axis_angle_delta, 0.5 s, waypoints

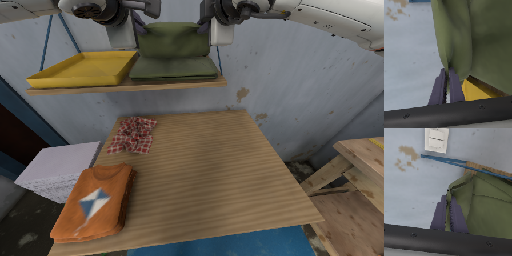R 660 -90 1336, 95 15 -27, -28 -1 -96, 8. L 654 96 1335, 96 -8 -27, -27 -1 -96, 7. Base. Head -6 43. Camera 153 -8 1378, 73 -7 -68, -10 -100 0

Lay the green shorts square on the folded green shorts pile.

right position: -4.7 -0.2 -5.0; rotation: 0.01 1.00 0.03 3.2; gripper: 0.5
left position: -4.8 -0.1 -5.0; rotation: 0.05 1.00 -0.04 3.2; gripper: 0.4
